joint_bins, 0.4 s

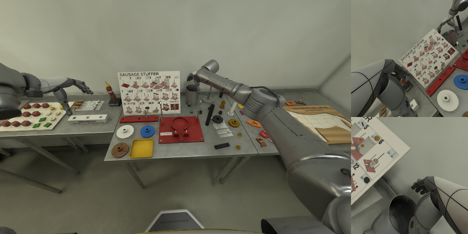R joints 70 33 -61 56 59 -45 22, 904 -175 156, 13 4 -99, 94 31 14, 104, tips 7 -22 126, 25 125 127, 7 126 127, -11 126 124. L joints 40 105 -43 135 64 -39 50, 556 380 314, 17 -5 -98, -95 25 -17, 104, tips 9 10 133, 25 -112 135, 6 -113 135, -11 -113 131. Torso joints 797. Base. Head -3 46. Camera 137 -3 636, 69 -4 -72, -5 -100 0

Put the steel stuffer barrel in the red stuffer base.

122 124 127 123 124 135 127 255 129 132 130 128 124 130 128 124 131 128 123 131 128 128 128 128 128 128 128 255 128 128 128 128 128 128 128 128 128 128 128 128 128 128 128 128 128 128
